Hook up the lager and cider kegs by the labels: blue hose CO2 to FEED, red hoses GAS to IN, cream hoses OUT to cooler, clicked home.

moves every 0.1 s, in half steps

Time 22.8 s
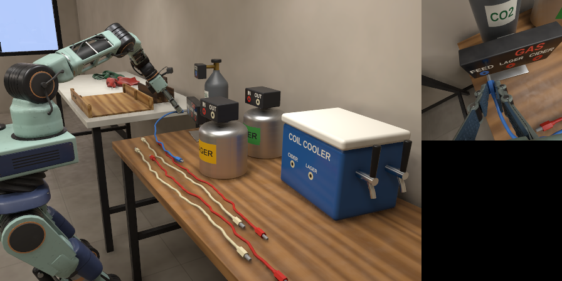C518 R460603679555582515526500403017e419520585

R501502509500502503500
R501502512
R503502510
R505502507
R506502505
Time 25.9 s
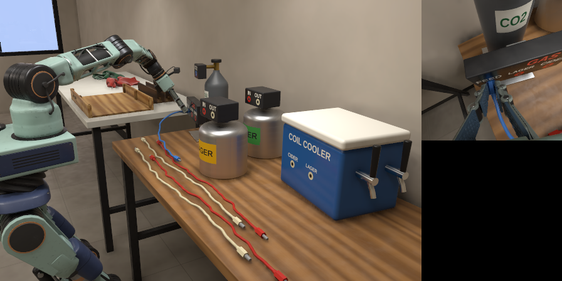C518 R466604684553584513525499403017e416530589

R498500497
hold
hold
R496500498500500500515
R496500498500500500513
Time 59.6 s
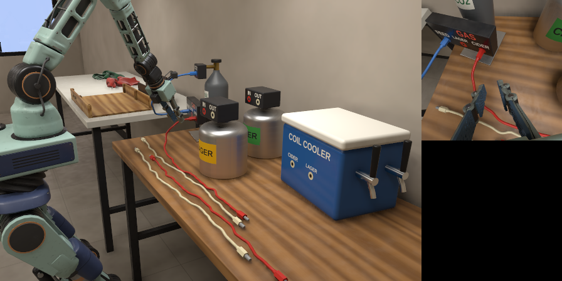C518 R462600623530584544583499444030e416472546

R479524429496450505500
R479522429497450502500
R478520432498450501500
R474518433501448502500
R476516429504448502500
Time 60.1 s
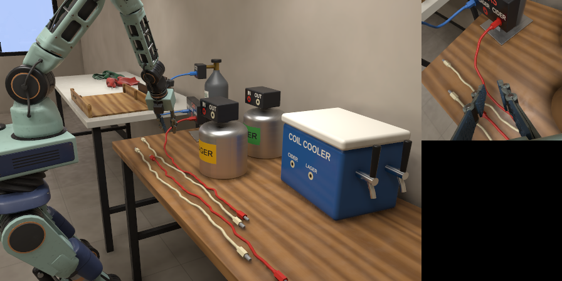C518 R456605604507585552599499488030e430474523

R479516426504450502500
R479516426507452503500e528520433
R481516425508452504500e530524432
R483518424508452504500e527528441
R485520434508456504500e525528460
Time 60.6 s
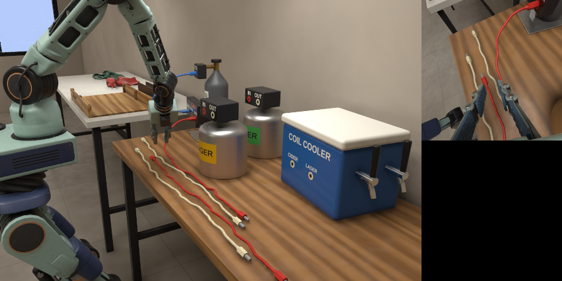C518 R451609584481581555594500533030e438479505

R487524455507464503500
R492524479504476502500
R495520493501486502500
R497510500498494501500
R501502502
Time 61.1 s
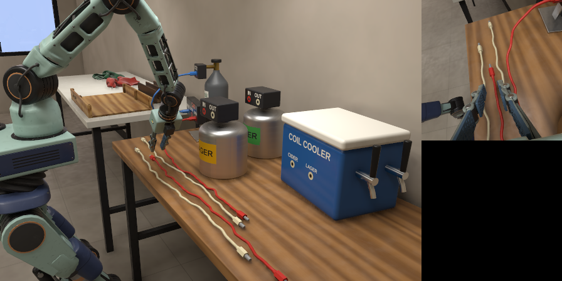C518 R449614580471579553588500548030e443485502

hold
hold
R500500500
R498500501500500500503
R496506508
R491514519500500500496
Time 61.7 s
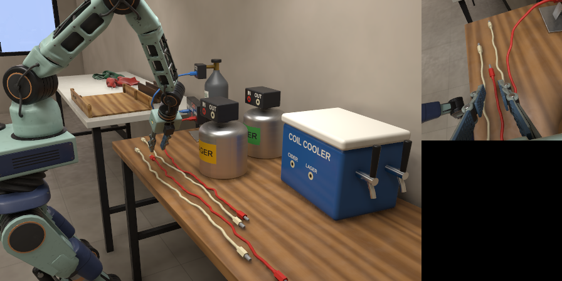C518 R449615581471579553588500548033e443485503

R484526533
R478534545503500500492
R478538548
R478538545
R483534534
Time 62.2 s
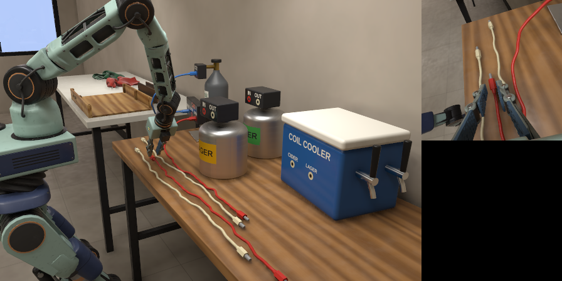C518 R443624593470579554588500548024e450494509

R491530521500500500500
R494526512
R496522508
R497512502
hold
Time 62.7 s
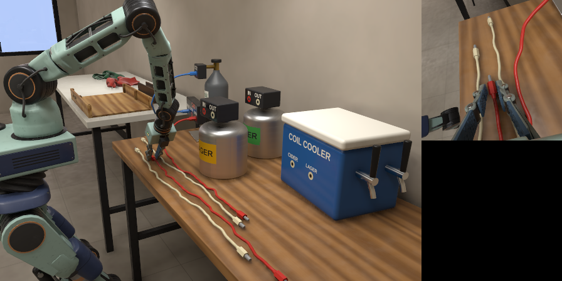C518 R442629595470579554588500548024e454500512

hold
hold
R500500500500500500490
R500500500500500500490
R500500500500500500476
hold
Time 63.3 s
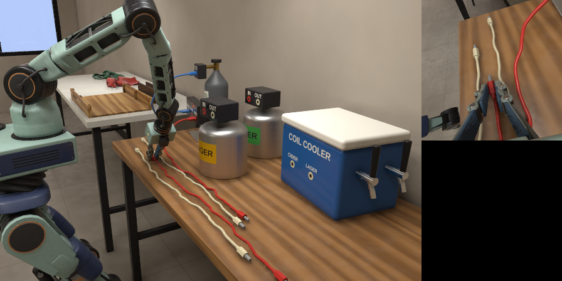C518 R442629595470579554588500548017e454500511

hold
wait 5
R503500500
hold
hold
hold
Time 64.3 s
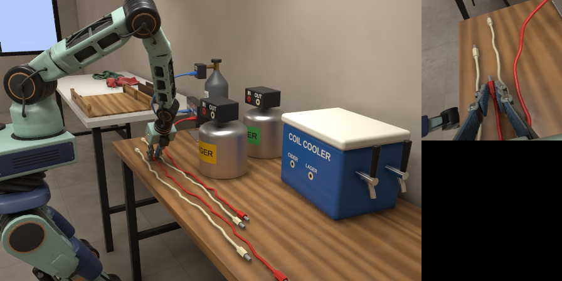C518 R442629595470579554588500548017e454500511

R500486500500502500500
R500470503500508503500
R500448510498516504500
R505428524497526507500
R509424550496536508500
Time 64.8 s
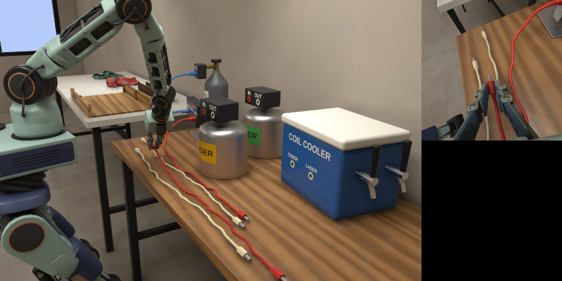C518 R443616599476578557594504534017e448491511

R513426577497544510500
R514436588498546511500
R516442592501548512500
R518450590501548512500
R517456586501548512500
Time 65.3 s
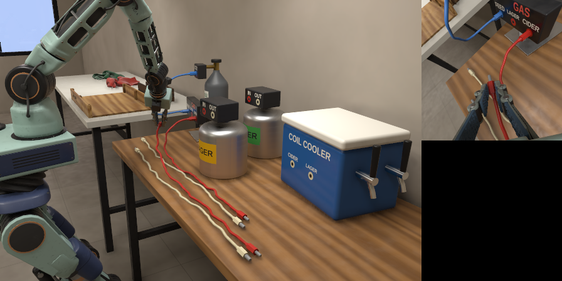C518 R447602620492578562599514495017e437479523

R516464582503548510500
R517470579504550509500
R517478576504550509500
R517484569504548509500e519528526
R518492566507548510500e535544522
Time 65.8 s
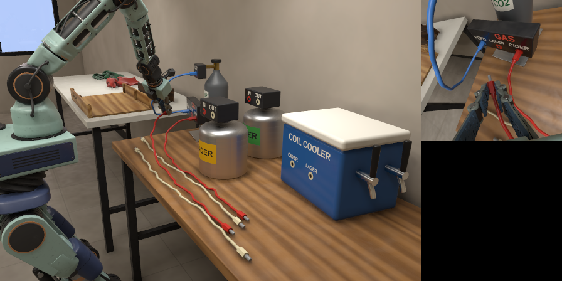C518 R451594643514577563582526449017e435481534

R520498562509548509500e539552524
R521506557510548507500e535556532
R520514549510548507500
R521522544512546506500
R522530538512548506500
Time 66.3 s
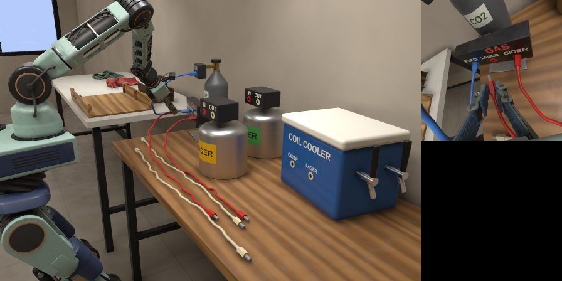C518 R457598657536573558550538422017e443495544

R524532534511544505500
R525528529510538503500
R527520520508530501500
R524510513504518499500
R513502505502508499500
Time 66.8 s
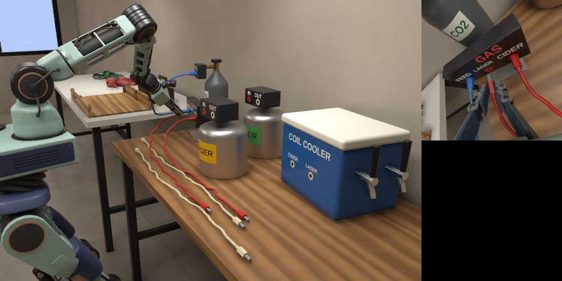C518 R463604663549571551526544414017e443506555

hold
hold
hold
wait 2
R503500500
R506500501501502502500
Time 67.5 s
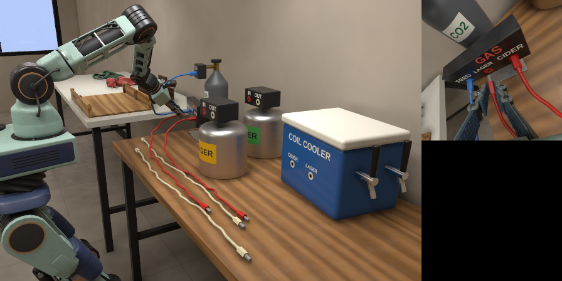C518 R463604663549571551526544414017e443506555

R508502501
R508502501
R510500503
R510500503
R510500503498502501500
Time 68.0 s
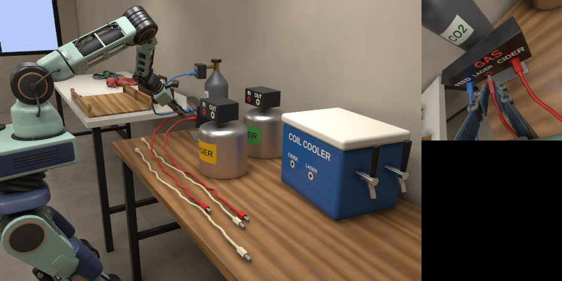C518 R466604663549571550525544414017e444507555

R510500503
R508500501
R510500503
R510498503
R512500503
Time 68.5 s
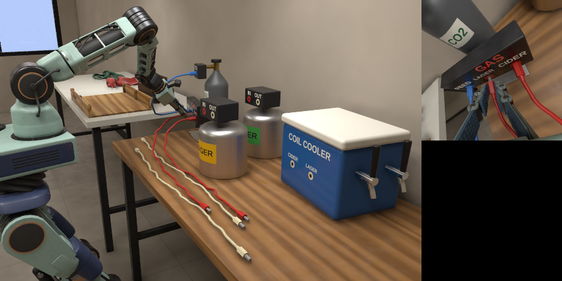C518 R468604664549572550524544413017e444507555

R512502503
R512502503
R512502503
R512502503
R515502504
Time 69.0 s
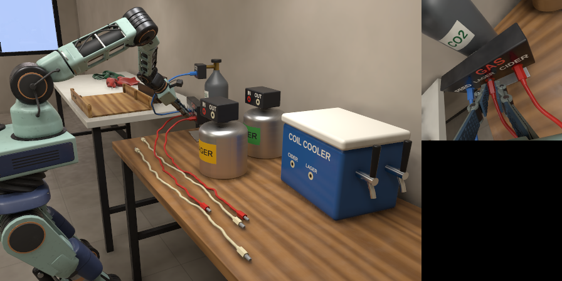C518 R469604664549572550524544413017e444508555

R518502504
R519502506
R521502505
R523502505
R526502506
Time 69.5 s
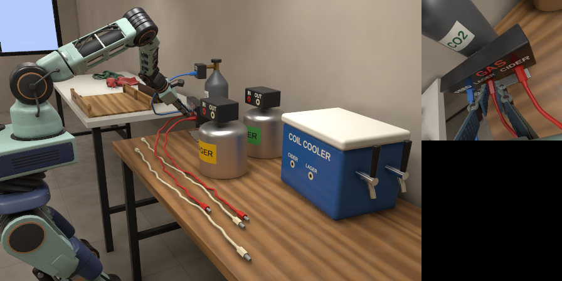C518 R471604665548572550524544413017e444508555

R526502506
R523502505
R526502506
R530502508
R533502508
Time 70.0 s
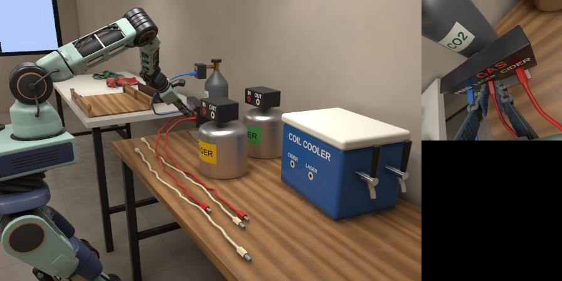C518 R471604665547573550524544413017e444509555

R501504502502502499500
R500502500
R500502500500502497500
hold
hold
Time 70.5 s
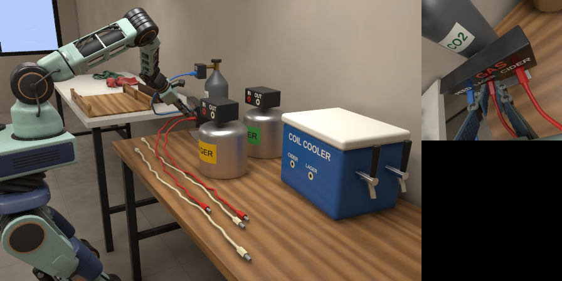C518 R471604665548572550524544413017e444508555

R502502499500500500500
R502502499502502499500
R499502498500502497500
R496502498
hold
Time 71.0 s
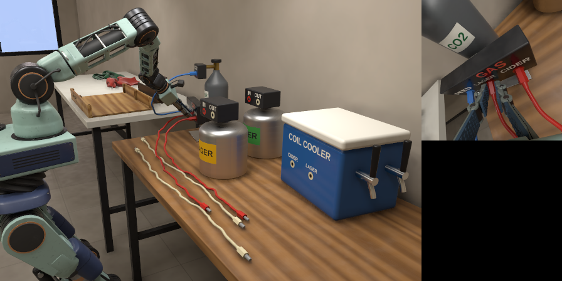C518 R471604665550571550524544414017e444508556

hold
R500500500500500500500
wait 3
R500500500500500500515
R500500500500500500513
hold
hold
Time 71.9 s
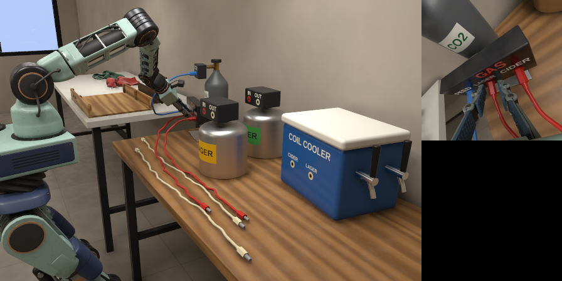C518 R471604665549571550524544414030e444508555

R497498500
R491490491
R482476481500502500500
R472454468497506500500
R466442453496510498500
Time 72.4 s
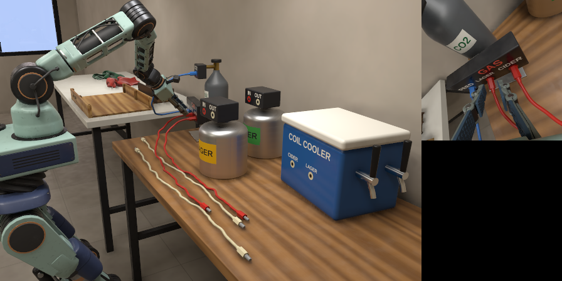C518 R467599661550571549523544413030e443503553

R481448428494518499500
R501466406492526499500
R511484389489528498500
R508502381489528498500
R508512377490528500500e494472465
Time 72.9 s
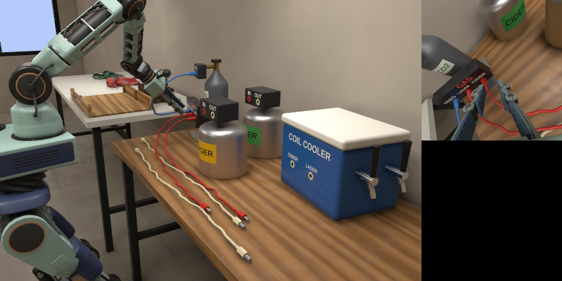C518 R466592632561573531503537407030e438488544

R507514375490528500500e496476466
R507514375490528500500e492476469
R505516376490528500500e492478471
R504516379488528501500e492482471
R506516381488528501500e495484472
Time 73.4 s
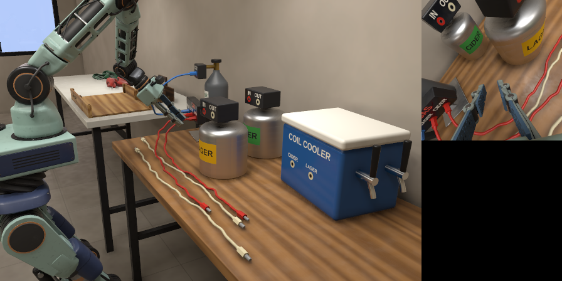C518 R467596600566575509480529406030e436482534

R506516381490528503500
R508516377490528503500
R512516379490526503500
R515518376490528503500e502492464
R519518378490528503500e506498464
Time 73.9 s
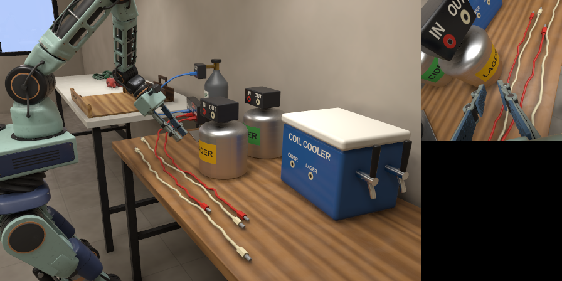C518 R470600567564576486457520412030e435478525

R523516381490528503500e505498462
R530516380491528504500e505500459
R536516386491528504500e510502459
R544516390491528504500e513508459
R553516396492528506500e515512460
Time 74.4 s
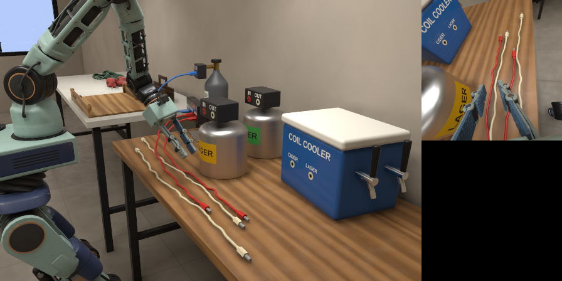C518 R480605536554576465435512425030e437478513

R566516399492528506500e520518459
R574514408492526506500e524526465
R582514412492526506500e528532467
R584514418493524505500e531536471
R580516423493522505500e531542475
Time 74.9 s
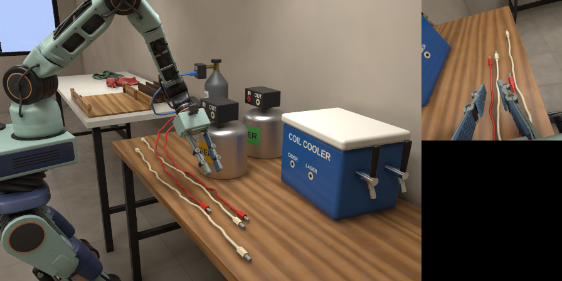C518 R502609511539576448418503442030e443485503

R567518435495520503500e529542482
R545522456497514502500e525536490
R523522477497506500500e519526496
R508514494
hold
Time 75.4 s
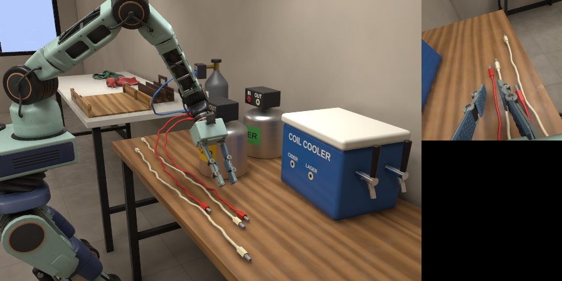C518 R510614503533575443413500450030e449494501

R501500502500500500500
R500498500
hold
R500500497500500500503
R506508491
R512516479500500500496
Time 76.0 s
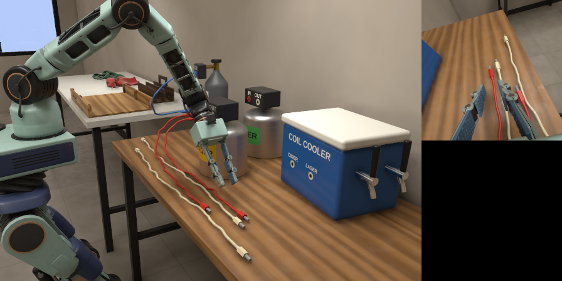C518 R510614502532576443413500450033e450494500

R522526465
R528534453503498500490
R530538446
R528538450
R520534466
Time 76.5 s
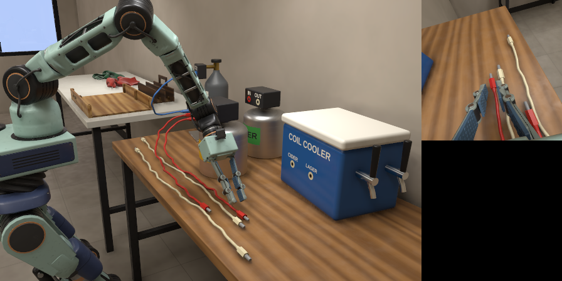C518 R518623490532576444414500450023e453501495

R512532479
R510522493
R509518499
R507514500
R504516502
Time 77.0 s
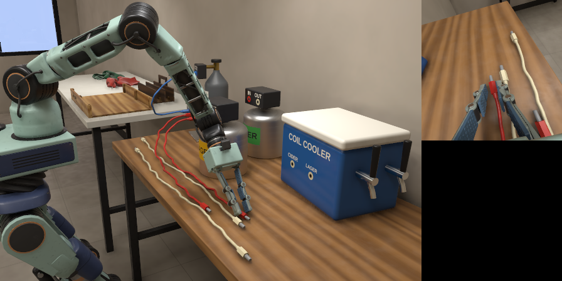C518 R521629487532576444413500450023e455506494

hold
hold
R500502500501500502500
R500502500501500502478
hold
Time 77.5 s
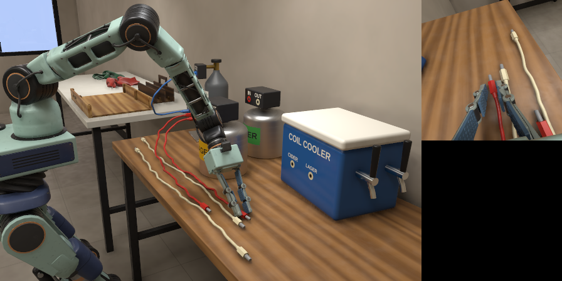C518 R521630488532576444413500450020e456507495

hold
R500502500
hold
hold
R500488500500498500500e493490490
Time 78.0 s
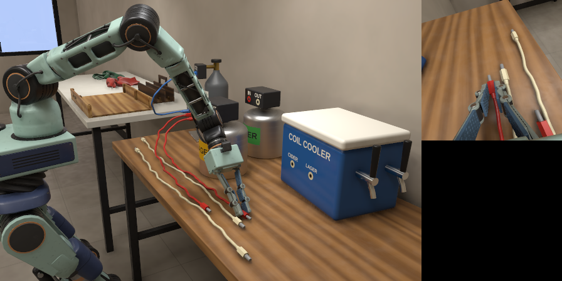C518 R521630488532576444414500450015e456507495

R498468501500494500500
R496438505500492500500
R492416516500490500500
R483402532501490502500
R475398545501490502500e447424508
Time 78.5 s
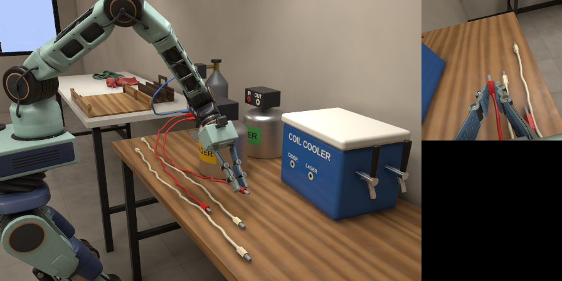C518 R518610492537577448419500442015e447492494

R471400555500492500500e448430513
R470400561498494501500e446434521
R468400562498494501500e443438523
R469404564498492501500
R472404567501490502500
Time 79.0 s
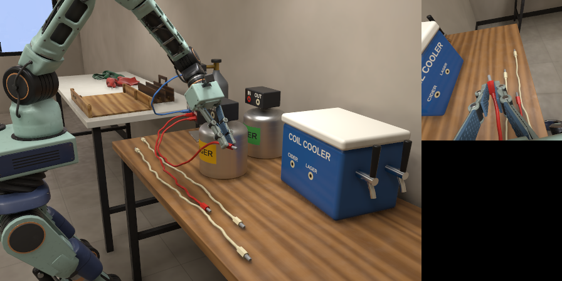C518 R510583509542576451424500436015e432474499

R475408575501486502500
R476412581500482500500
R478418587498478501500e450466519
R483426590500474503500e456474514
R490432596501468502500e460478516
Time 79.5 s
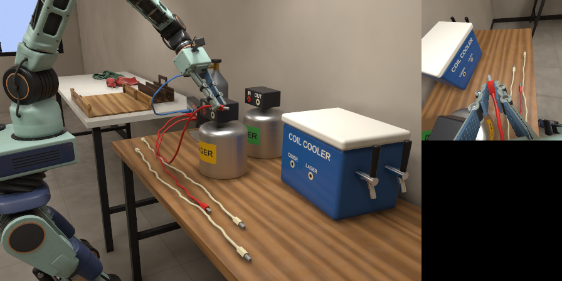C518 R504560532551577461439500421015e416464505

R493438603500464500500e466482514
R497446606500462500500e477488512
R502456609501458502500e487494509
R504464613501456502500e499500506
R508472617502454499500e513506505
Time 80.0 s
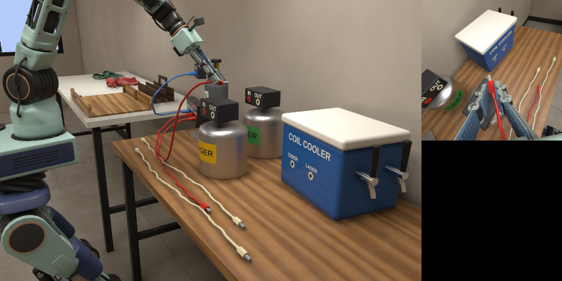C518 R503548559561577480469499405015e412461508

R513486618502452499500
R520502621500450500500
R525522615500452500500
R531544606503456500500
R537562597503460500500
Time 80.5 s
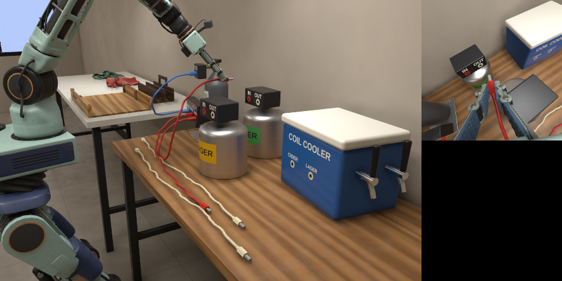C518 R510553592563577509516499401015e425469511

R540574584503462500500
R539582575503464500500e574566514
R536584558501468502500e566566510
R535580539501474502500e555560508
R532556524500484500500e540546504
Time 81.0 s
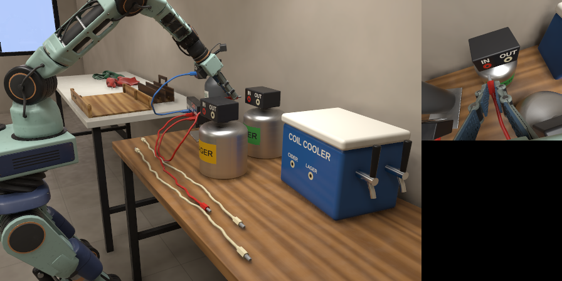C518 R520573609557578527543500410015e444485516

R526528513500492500500e524532503
R516510506500496500500e511516502
hold
hold
hold
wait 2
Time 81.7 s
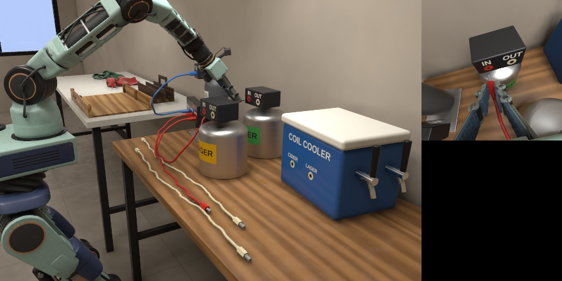C518 R523575610556578528545500411015e447490516

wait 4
R503500500
R506498501
R508498501
R510498503
R510498503
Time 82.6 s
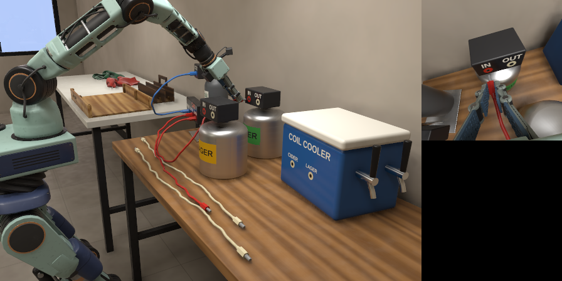C518 R524575610556578528545500411015e447491517

R508498504502500499500
R508500504
R510500503
R510500503
R508498504
